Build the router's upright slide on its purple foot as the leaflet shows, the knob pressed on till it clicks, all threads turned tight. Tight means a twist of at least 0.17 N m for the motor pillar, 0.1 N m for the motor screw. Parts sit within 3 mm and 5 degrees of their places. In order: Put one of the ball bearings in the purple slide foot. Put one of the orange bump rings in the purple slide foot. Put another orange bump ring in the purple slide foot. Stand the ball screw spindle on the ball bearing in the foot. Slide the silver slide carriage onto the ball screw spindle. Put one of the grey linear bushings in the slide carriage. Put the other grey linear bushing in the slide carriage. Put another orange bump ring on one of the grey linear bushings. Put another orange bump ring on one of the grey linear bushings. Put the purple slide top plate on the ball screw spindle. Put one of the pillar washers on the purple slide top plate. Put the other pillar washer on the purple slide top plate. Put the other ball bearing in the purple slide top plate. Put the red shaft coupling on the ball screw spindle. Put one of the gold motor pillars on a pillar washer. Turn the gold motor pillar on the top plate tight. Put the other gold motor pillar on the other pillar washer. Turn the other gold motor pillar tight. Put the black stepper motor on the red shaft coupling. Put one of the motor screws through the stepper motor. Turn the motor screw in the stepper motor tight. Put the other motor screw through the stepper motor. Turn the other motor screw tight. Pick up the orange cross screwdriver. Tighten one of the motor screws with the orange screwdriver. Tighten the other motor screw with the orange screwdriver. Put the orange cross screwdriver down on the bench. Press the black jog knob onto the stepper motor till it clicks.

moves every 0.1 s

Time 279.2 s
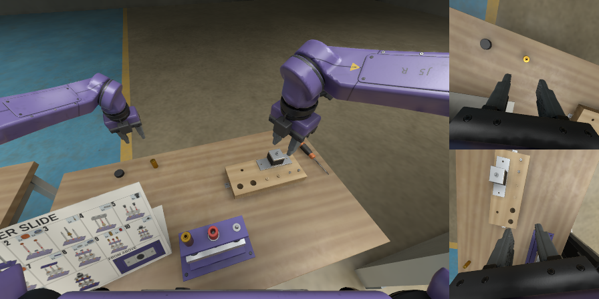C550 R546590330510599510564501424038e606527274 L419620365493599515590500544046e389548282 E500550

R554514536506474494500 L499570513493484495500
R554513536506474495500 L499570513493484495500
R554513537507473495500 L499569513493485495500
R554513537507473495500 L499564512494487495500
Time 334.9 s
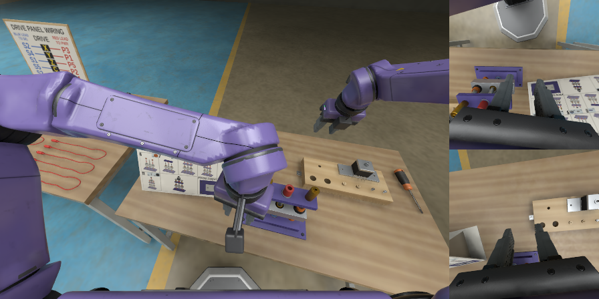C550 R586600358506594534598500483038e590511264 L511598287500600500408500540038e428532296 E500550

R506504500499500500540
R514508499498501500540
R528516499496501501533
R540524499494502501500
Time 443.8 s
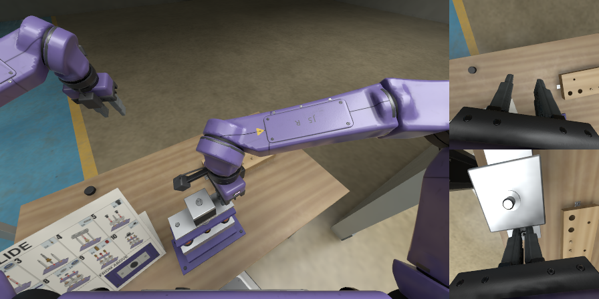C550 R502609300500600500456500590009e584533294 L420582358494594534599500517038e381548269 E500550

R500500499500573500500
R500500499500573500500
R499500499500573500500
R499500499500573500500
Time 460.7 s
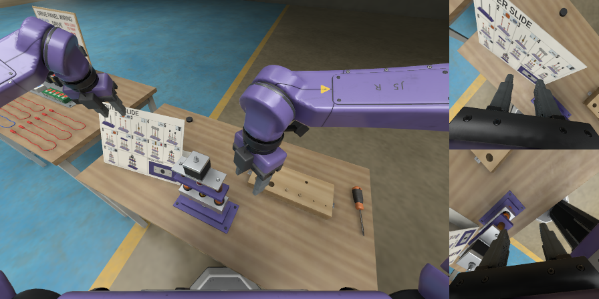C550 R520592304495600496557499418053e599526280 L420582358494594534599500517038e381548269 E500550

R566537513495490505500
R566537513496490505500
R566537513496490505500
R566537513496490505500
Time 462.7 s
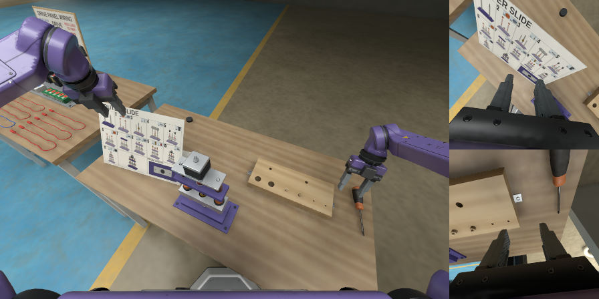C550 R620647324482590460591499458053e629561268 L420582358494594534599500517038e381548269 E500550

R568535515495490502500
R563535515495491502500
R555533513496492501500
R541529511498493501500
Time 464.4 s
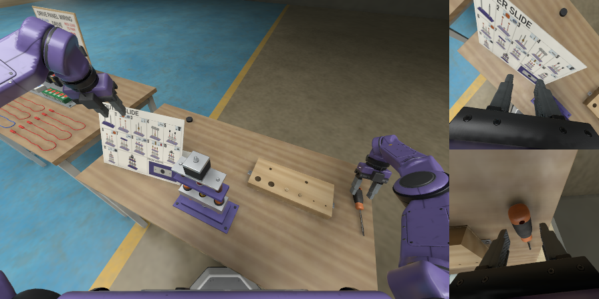C550 R645668330485587452595500469053e612586291 L420582358494594534599500517038e381548269 E500550

R500517500
R500515500
hold
R500506500
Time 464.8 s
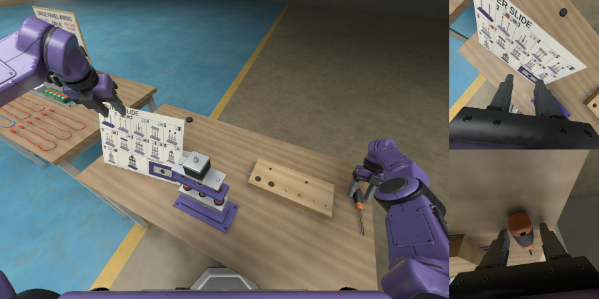C550 R645673330485587452595500469053e607595293 L420582358494594534599500517038e381548269 E500550

hold
R499501501500500500460
R500501500500500500460
R500500500500500500460
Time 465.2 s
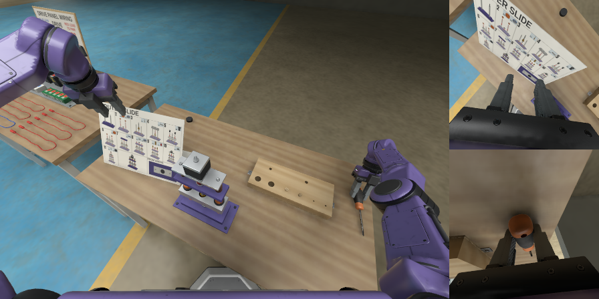C550 R644673330485587453595500468033e606597293 L420582358494594534599500517038e381548269 E500550

R500500500500500500490
R500500500500500500490
R500500500500500500490
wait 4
R500493500e512478498
R500485500500499500500
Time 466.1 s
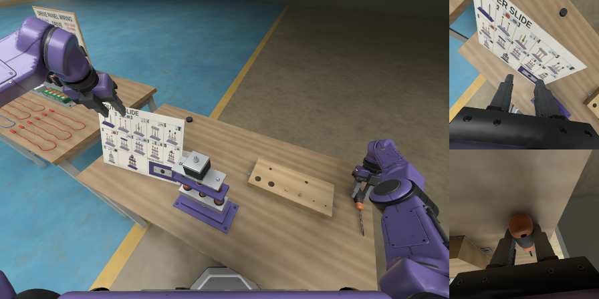C550 R644673330485587453595500469032e606596293 L420582358494594534599500517038e381548269 E500550

R494477499502496501500
R484472498504491502500
R472468497508486503500
R462465497510482504500
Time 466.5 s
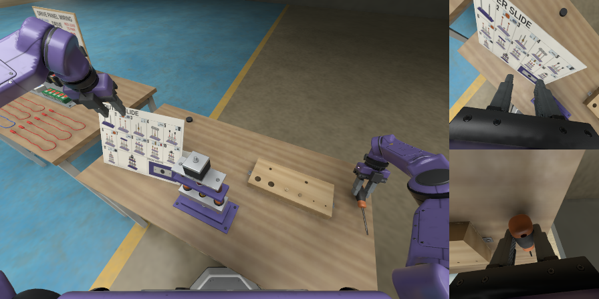C550 R642666330487588454597501475032e616578288 L420582358494594534599500517038e380548269 E500550

R456463497512479505500
R452463497512477505500
R452463497512477505500
R452463497512476505500
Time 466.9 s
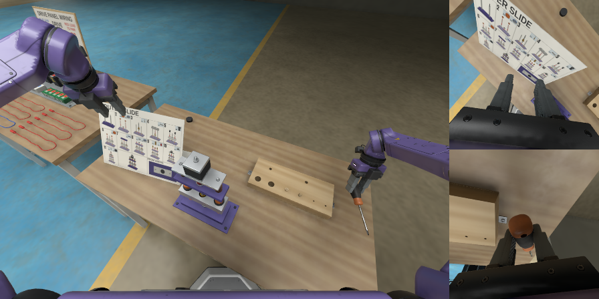C550 R629655330493593464600507497032e625564276 L420582358494594534599500517038e381548269 E500550

R453463497512477505500
R453463497512476505500
R453462497512477505500
R454462497512477505500
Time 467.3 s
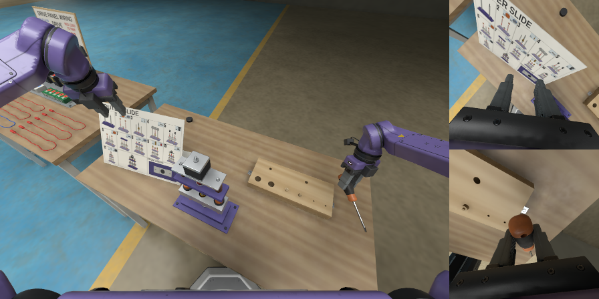C550 R615644329496597475597510523032e630559266 L420582358494594534599500517038e381548269 E500550

R454462497512477505500
R454463497512477505500
R453463497512477505500
R453463497512477505500
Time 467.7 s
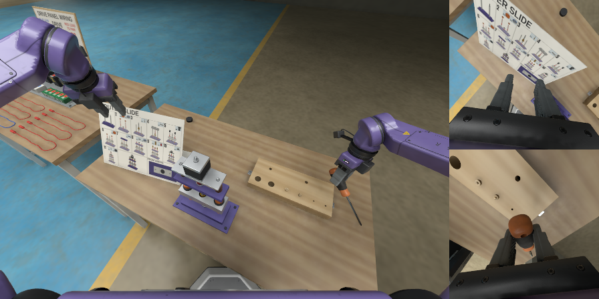C550 R601633328495599487588510546032e632558259 L420582358494594534599500517038e381548269 E500550

R453462498512477505500
R453462498512476505500
R453462497511476505500
R452461497511476506500
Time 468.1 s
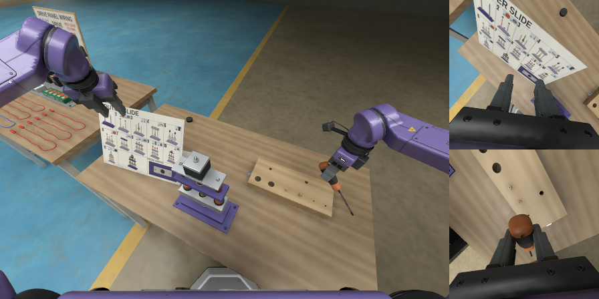C550 R587622328492600498574507567032e633557256 L420582358494594534599500517038e381548269 E500550

R451461496510477507500
R450460496509477508500
R449460495507476510500
R449460495505476511500
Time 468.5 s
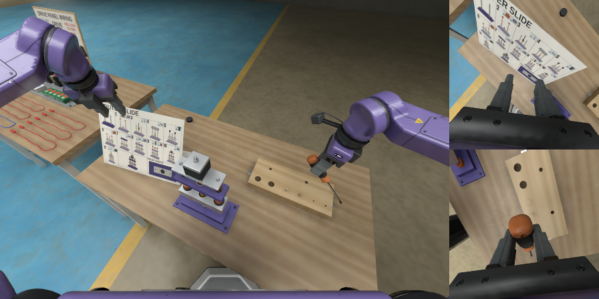C550 R572610327485599505555504584032e631553257 L420582358494594534599500517038e381548269 E500550

R449460494503476512500
R449460494501477513500
R449460493500477514500
R450460493499477514500
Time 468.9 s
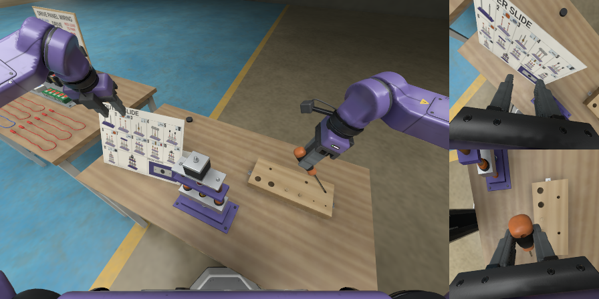C550 R559599325474596503535506593032e628548260 L420582358494594534599500517038e381548269 E500550

R450461493499477515500
R451460493499477515500
R450460493498477515500
R451460492498477514500
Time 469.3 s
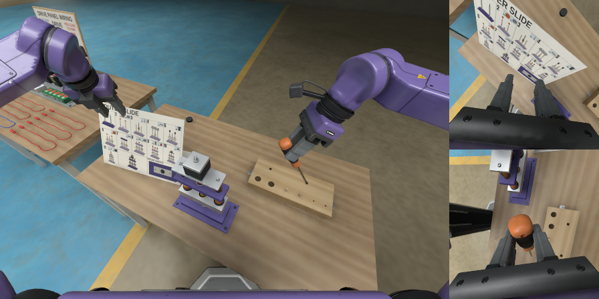C550 R543586323459591493508511599032e623543266 L420582358494594534599500517038e381548269 E500550

R451460492498476514500
R451460492498477514500
R451459492499477515500
R451459492498477515500
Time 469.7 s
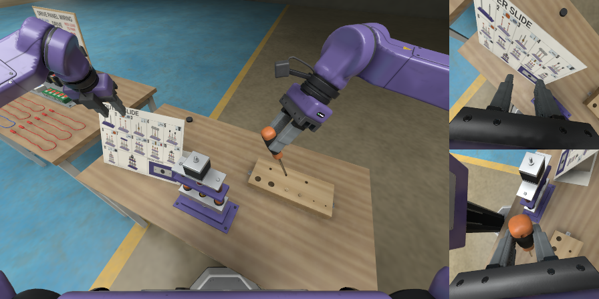C550 R528575320450585481482512598032e616538274 L420582358494594534599500517038e381548269 E500550

R452459492498477515500
R452460492498477515500
R453461492498477514500
R454464491498477514500
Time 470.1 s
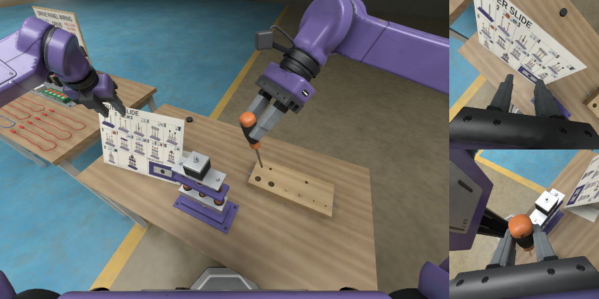C550 R514563318445577467458509590032e607535282 L420582358494594534599500517038e381548269 E500550

R458470491498477514500
R462479491497477514500
R469492492496477513500
R475504493494477512500
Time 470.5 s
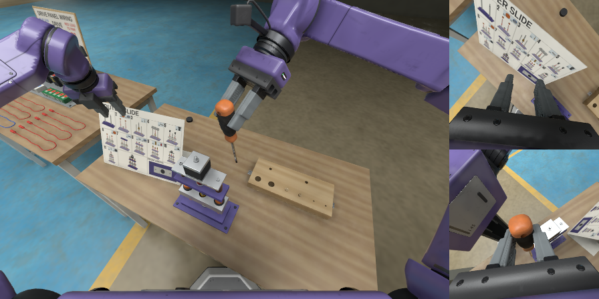C550 R503555315445569453439504579032e596535290 L420582358494594534599500517038e381548269 E500550

R482519494493477511500
R488529495493478510500
R494532496494482508500
R498529497495486506500e489516513
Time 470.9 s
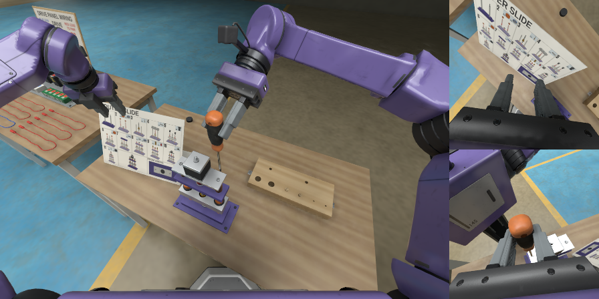C550 R497562314451558435420501560032e589541298 L420582358494594534599500517038e381548269 E500550

R500520498
hold
hold
R500501499
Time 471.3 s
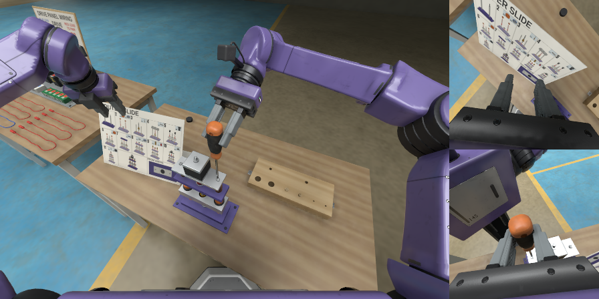C550 R497567313454555430416500554032e588544300 L420582358494594534599500517038e381548269 E500550

hold
hold
R501502500
R501504501499500500500
R502505501
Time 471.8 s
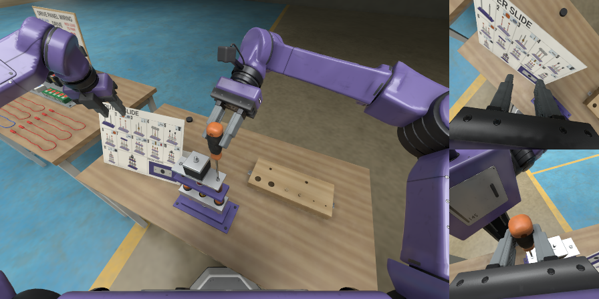C550 R497567313455555430416500554032e588544300 L420582358494594534599500517038e381548269 E500550

R501505501
R501505501
R500504500
R500503500
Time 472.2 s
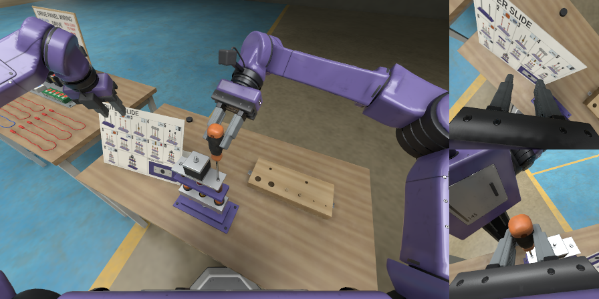C550 R497569314454555430416500554032e588545300 L420582358494594534599500517038e381548269 E500550

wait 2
R500498500
R500495500
R500494499
R500494499
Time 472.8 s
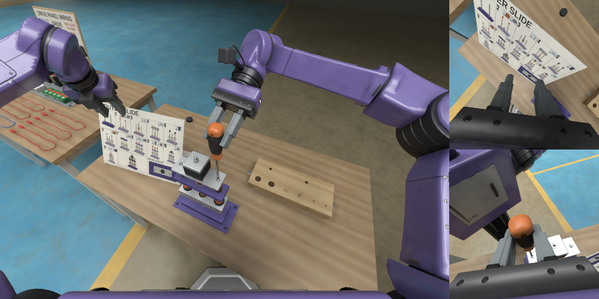C550 R497568313455555430416500554032e588544300 L420582358494594534599500517038e381548269 E500550

hold
hold
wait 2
R500502500
R500504500500501500500
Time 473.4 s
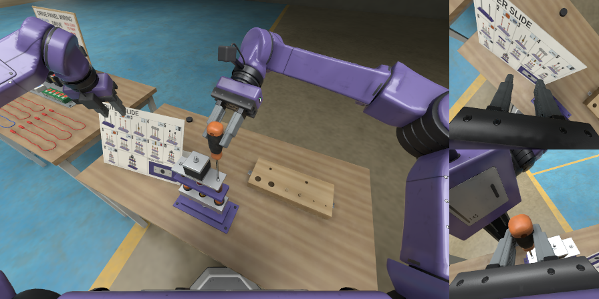C550 R497567313455555430416500554032e588544300 L420582358494594534599500517038e381548269 E500550

R500506500
R500506500
hold
hold
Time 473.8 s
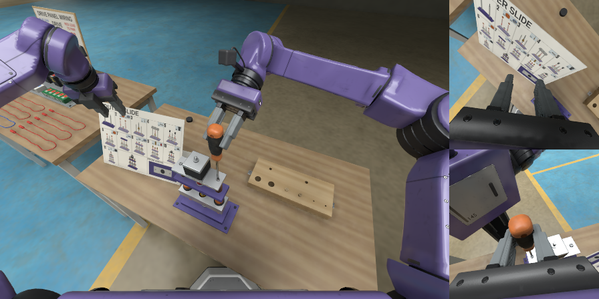C550 R497569314454555430417500555032e588545300 L420582358494594534599500517038e381548269 E500550

R500502500
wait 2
R500502500500503499500
R499502500500507499500
R499502500500514499500
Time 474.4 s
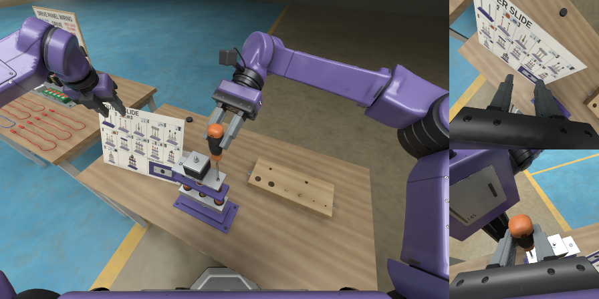C550 R497569314452555431418500557032e589545300 L420582358494594534599500517038e381548269 E500550

R499502500500519500500
R499502501500524500500
R499502501500526500500
R499501501500527499500
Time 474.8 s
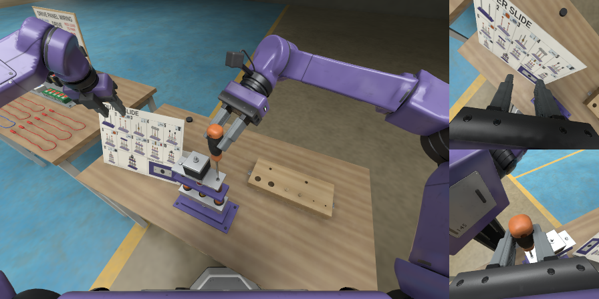C550 R497569314439554443432500573032e598545296 L420582358494594534599500517038e380548269 E500550

R499501501500527499500
R499501501500528499500
R499501502500528499500
R500501502500528499500e525492473
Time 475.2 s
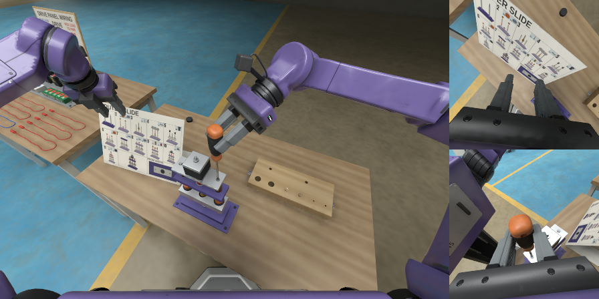C550 R497569314425554462454500589032e607545289 L420582358494594534599500517038e380548269 E500550

R500501502500527499500
R500501502500524499500
R500501501500521499500
R500501501500517498500
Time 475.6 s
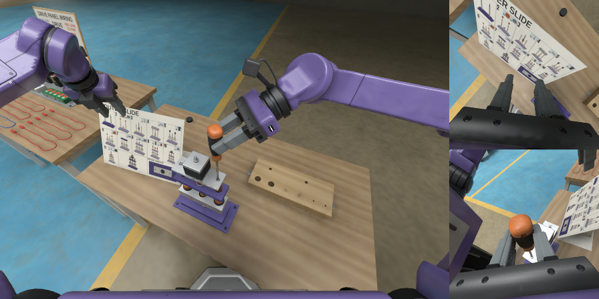C550 R497569315418554482478500598032e614543282 L420582358494594534599500517038e381548269 E500550

R500501501500513498500
R500501501500505498500
R501500501499498499500
R501497500499494499500
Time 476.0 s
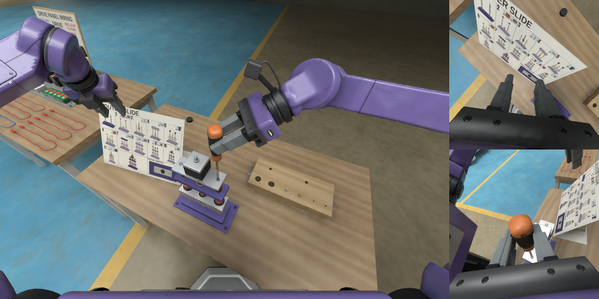C550 R497569315417555489487500599032e615542279 L420582358494594534599500517038e381548269 E500550

R501493500500492499500
R501489500
R501487499
hold
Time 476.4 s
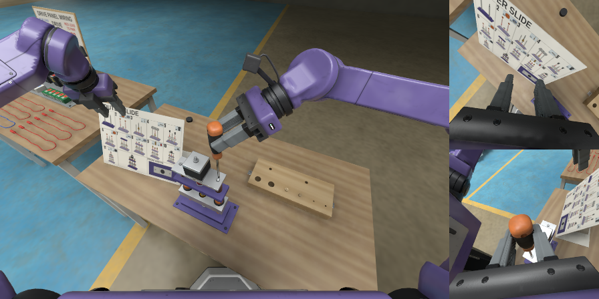C550 R497567315418555483480500598032e613542281 L420582358494594534599500517038e380548269 E500550

R500494499
hold
hold
hold
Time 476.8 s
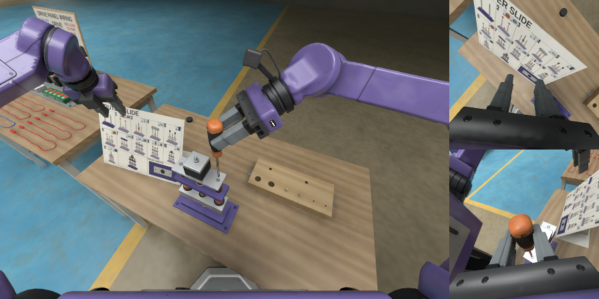C550 R497565314418555483480500598032e613541280 L420582358494594534599500517038e381548269 E500550

hold
hold
Re501507504
Re502516508
R500500500e503524512
